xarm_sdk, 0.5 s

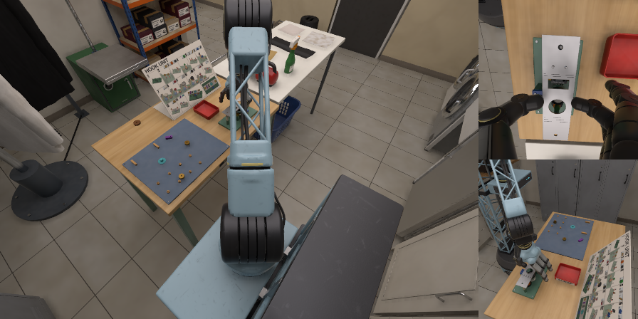R 566 -609 91, -1 1 -100, 100 -1 -1, 46, tips 0 -37 159, 30 94 176, 0 33 161, -30 95 176. Base. Camera -16 144 863, 36 -47 -81, -80 -60 0
arm.set_servo_cartesian([565.6, -609.0, 91.1, -179.5, -0.4, 89.2])
arm.set_gripper_position(257)
arm.move_thumb(0.0, -36.8, 159.3)
arm.move_index(30.3, 94.2, 175.9)
arm.move_middle(0.0, 32.5, 160.6)
arm.move_ring(-30.3, 95.1, 176.0)
base.move(0.0, 0.0, 0.0)

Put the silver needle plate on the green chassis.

arm.set_servo_cartesian([566.7, -608.3, 88.0, -179.4, -0.3, 89.2])
arm.set_gripper_position(175)
arm.move_thumb(0.0, -28.8, 155.5)
arm.move_index(30.3, 94.3, 175.8)
arm.move_middle(0.0, 19.7, 155.6)
arm.move_ring(-30.3, 94.8, 176.1)
base.move(-0.1, 0.0, 0.0)
